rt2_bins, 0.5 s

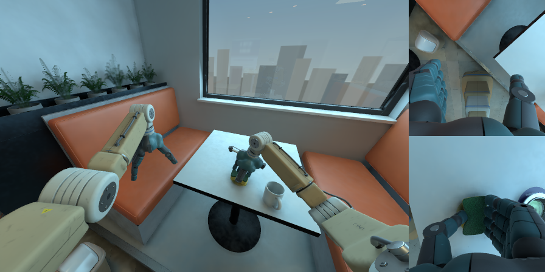R 561 -436 869, 27 5 -96, 62 -78 13, 38, tips 0 -35 181, 43 28 184, 14 28 184, -14 28 184, -43 28 184. L 679 -1 982, 0 0 -100, 0 -100 0, 156, tips 0 97 180, 43 -93 183, 14 -93 183, -14 -93 183, -43 -93 183. Camera 112 -38 1432, 81 -32 -49, -37 -93 0

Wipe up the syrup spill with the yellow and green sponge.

0 110 149 127 128 128 128 218 128 128 128 128 128 128 128 128 128 128 128 128 128 128 128 128 128 128 128 128 128 0 128 128 128 128 128 128 128 128 128 128 128 128 128 128 128
